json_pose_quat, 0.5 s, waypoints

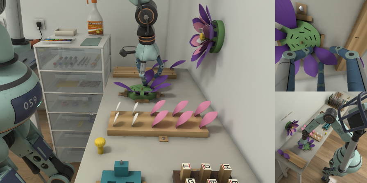R 429 236 56, 4 21 -98, 24 95 21, 52, tips 0 -34 146, 31 17 146, -29 16 146. Base. Camera 481 -534 365, -10 89 -44, 99 13 3
{"arm": {"position": [0.429, 0.236, 0.056], "rotation": [0.008, 0.123, 0.987, 0.107], "gripper": 0.052, "thumb": [0.000, -0.034, 0.146], "index": [0.031, 0.017, 0.146], "middle": [-0.029, 0.016, 0.146]}, "base": [0.000, 0.000, 0.000]}

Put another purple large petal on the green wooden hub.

{"arm": {"position": [0.429, 0.236, 0.057], "gripper": 0.059, "thumb": [0.000, -0.037, 0.146], "index": [0.032, 0.019, 0.147], "middle": [-0.033, 0.018, 0.146]}}
